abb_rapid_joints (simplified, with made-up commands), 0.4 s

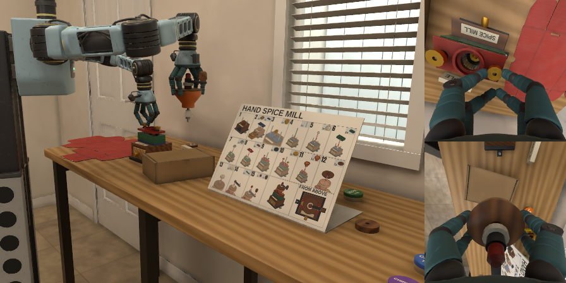R joints 92 40 -79 96 -87 102 -146, 490 -157 301, 0 0 -100, 92 39 0, 76, tips 19 -45 131, 19 47 131, -19 47 131, -19 -45 131. L joints 84 49 -98 121 -105 83 -157, 400 153 152, 6 5 -100, -62 79 0, 19, tips 19 16 130, 19 -19 131, -19 -5 127, -19 7 127. Torso joints 819. Base. Camera 148 -1403 406, 32 92 -21, 95 -33 1
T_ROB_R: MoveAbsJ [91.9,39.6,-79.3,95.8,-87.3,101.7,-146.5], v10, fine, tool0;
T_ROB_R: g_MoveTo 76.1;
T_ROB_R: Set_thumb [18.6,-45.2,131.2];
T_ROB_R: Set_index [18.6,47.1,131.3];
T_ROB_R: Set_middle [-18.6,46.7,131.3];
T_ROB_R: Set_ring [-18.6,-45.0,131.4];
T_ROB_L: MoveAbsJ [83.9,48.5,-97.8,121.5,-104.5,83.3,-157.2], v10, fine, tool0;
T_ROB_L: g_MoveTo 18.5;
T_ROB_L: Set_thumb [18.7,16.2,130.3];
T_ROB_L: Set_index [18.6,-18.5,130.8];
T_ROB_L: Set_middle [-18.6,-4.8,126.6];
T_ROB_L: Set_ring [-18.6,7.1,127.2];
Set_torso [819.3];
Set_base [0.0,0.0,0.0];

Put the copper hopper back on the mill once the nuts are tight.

T_ROB_R: MoveAbsJ [92.1,39.7,-79.2,95.8,-87.2,101.8,-146.4], v10, fine, tool0;
T_ROB_R: g_MoveTo 61.4;
T_ROB_R: Set_thumb [17.7,-16.7,128.0];
T_ROB_R: Set_index [25.6,5.1,122.4];
T_ROB_R: Set_middle [-11.6,3.7,122.3];
T_ROB_R: Set_ring [-15.6,-5.0,122.4];
T_ROB_L: MoveAbsJ [84.2,48.6,-98.0,121.4,-104.5,82.6,-164.7], v10, fine, tool0;
T_ROB_L: g_MoveTo 3.6;
T_ROB_L: Set_thumb [18.7,6.2,127.3];
T_ROB_L: Set_index [19.6,-2.5,124.8];
T_ROB_L: Set_middle [-18.6,1.2,124.6];
T_ROB_L: Set_ring [-18.6,1.1,125.2];
Set_base [0.1,-0.1,0.0];
